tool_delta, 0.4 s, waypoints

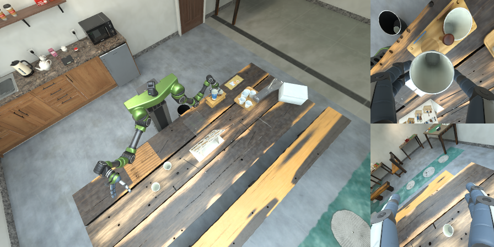R -529 1175 65, 37 51 -78, -91 37 -18, 126, tips 0 -75 146, 12 74 147, -12 74 147. L 277 1587 1263, 4 100 -2, 99 -5 -14, 73, tips 0 46 146, 12 -45 147, -12 -44 147. Base. Camera 1850, -6 89 46, 100 6 0

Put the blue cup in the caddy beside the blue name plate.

R500500500t500500500i500500500m500500500 L515491566507508497497t500498500i500501500m500502500
